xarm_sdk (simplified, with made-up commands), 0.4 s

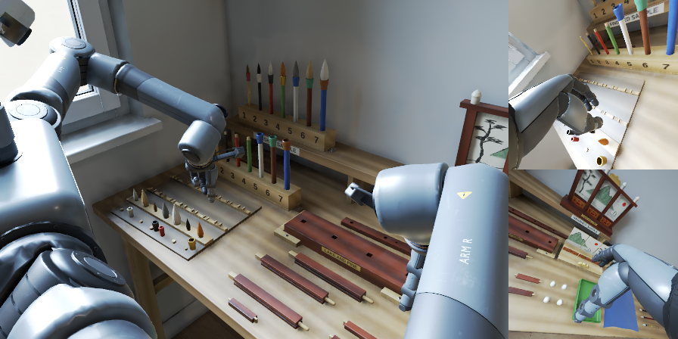R 538 -279 263, 0 0 -100, 100 0 0, 96, tips 17 -13 122, 29 106 123, 6 107 125, -18 107 121. L 446 329 126, 3 -2 -100, -26 -96 1, 23, tips 17 -27 123, 25 -66 125, 6 -66 124, -13 -40 67. Base. Camera 113 -542 711, 41 77 -49, 87 -49 -5
right.set_servo_cartesian([538.2, -279.3, 262.5, -180.0, 0.0, 90.0])
right.set_gripper_position(850)
right.move_thumb(16.8, -12.7, 121.9)
right.move_index(29.1, 106.0, 123.5)
right.move_middle(5.6, 107.0, 124.6)
right.move_ring(-18.0, 106.8, 121.1)
left.set_servo_cartesian([445.9, 328.6, 126.1, 179.5, -1.7, -15.2])
left.set_gripper_position(200)
left.move_thumb(16.8, -27.2, 123.4)
left.move_index(25.3, -66.3, 124.5)
left.move_middle(5.6, -66.2, 124.3)
left.move_ring(-13.1, -40.2, 66.7)
base.move(0.0, 0.0, 0.0)

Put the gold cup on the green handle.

right.set_servo_cartesian([538.2, -279.4, 262.5, -180.0, 0.0, 90.0])
left.set_servo_cartesian([370.6, 292.9, 87.2, 178.9, -0.7, 1.7])
left.set_gripper_position(199)
left.move_thumb(16.7, -27.2, 123.4)
left.move_index(25.3, -67.0, 124.3)
left.move_middle(5.6, -66.1, 124.3)
left.move_ring(-13.2, -40.3, 66.2)
